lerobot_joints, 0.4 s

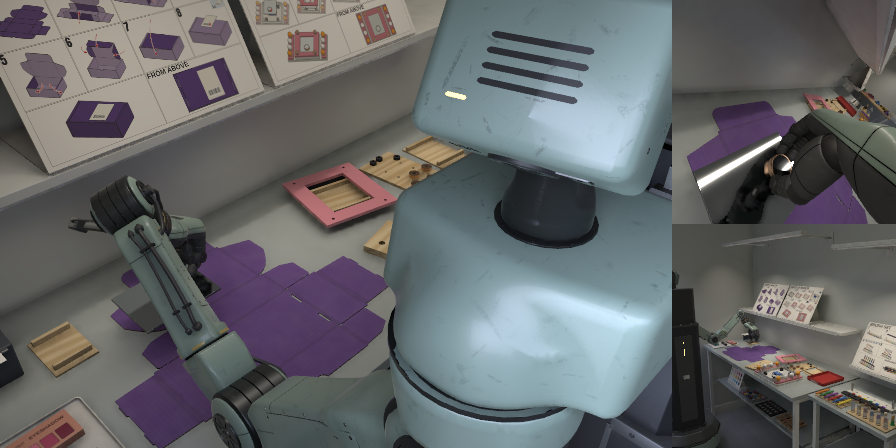R joints 89 46 86 -33 -108 44, -11 -679 900, 0 0 -100, -87 -50 0, 33, tips 19 31 148, 30 83 149, 8 84 149, -14 52 67. Torso joints 474. Base. Camera 385 174 1623, -56 -61 -57, -73 68 -2
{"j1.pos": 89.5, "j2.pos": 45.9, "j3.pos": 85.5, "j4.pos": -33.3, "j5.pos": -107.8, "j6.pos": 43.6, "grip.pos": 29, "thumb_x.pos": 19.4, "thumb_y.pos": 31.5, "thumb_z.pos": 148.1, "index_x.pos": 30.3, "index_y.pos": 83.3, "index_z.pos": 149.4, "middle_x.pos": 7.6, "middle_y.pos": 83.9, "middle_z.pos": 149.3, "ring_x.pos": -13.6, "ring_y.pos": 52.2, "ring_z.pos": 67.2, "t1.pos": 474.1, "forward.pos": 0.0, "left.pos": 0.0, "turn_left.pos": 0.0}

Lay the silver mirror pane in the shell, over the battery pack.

{"j1.pos": 89.6, "j2.pos": 45.9, "j3.pos": 85.6, "j4.pos": -33.1, "j5.pos": -107.9, "j6.pos": 43.5, "grip.pos": 16, "thumb_x.pos": 20.8, "thumb_y.pos": 56.3, "thumb_z.pos": 140.9, "index_x.pos": 28.8, "index_y.pos": 70.3, "index_z.pos": 146.4, "middle_x.pos": 7.3, "middle_y.pos": 71.9, "middle_z.pos": 145.2, "ring_x.pos": -13.6, "ring_y.pos": 52.2, "ring_z.pos": 67.3, "t1.pos": 474.1, "forward.pos": -30.1, "left.pos": 0.0, "turn_left.pos": 0.0}
